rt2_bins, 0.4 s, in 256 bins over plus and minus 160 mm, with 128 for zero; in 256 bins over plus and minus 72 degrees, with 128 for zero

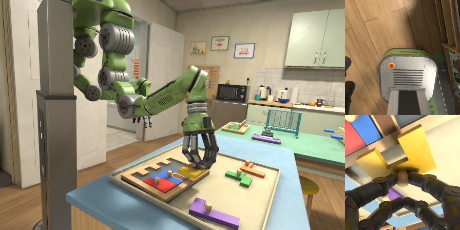R 137 -673 101, -6 -31 -95, 97 -22 1, 9, tips 18 -12 146, 18 14 146, -18 6 146, -18 -5 146. L 385 51 47, 0 0 -100, 0 -100 0, 126, tips 18 74 147, 18 -74 147, -18 -74 147, -18 74 147. Base. Camera -288 -1004 331, 65 74 -17, 75 -65 7

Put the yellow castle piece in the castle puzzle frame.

0 87 192 128 128 127 127 255 128 128 128 128 128 128 128 128 128 128 128 128 128 128 128 128 128 128 0 128 128 128 128 128 128 128 128 128 128 128 128 128 128 128
